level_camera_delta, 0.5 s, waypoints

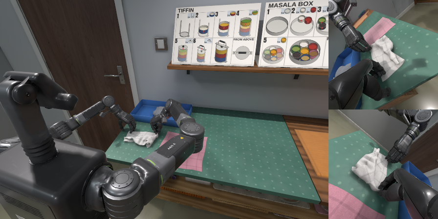R -90 703 816, 0 100 1, -95 0 32, 0, tips 14 40 125, 22 53 126, 4 51 126, -13 47 122, -27 49 110. L -290 713 857, -5 100 2, -96 -5 28, 41, tips 15 -18 124, 21 -74 125, 4 -75 125, -12 -76 122, -28 -78 109. Base. Camera 1509, -4 55 83, 100 7 0

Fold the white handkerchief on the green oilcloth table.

R463491511499500499500t502520492i498488496m500494497r500500500l500501500 L472504509500500501501t500500500i500499501m500500500r500500500l500500500 B500500500
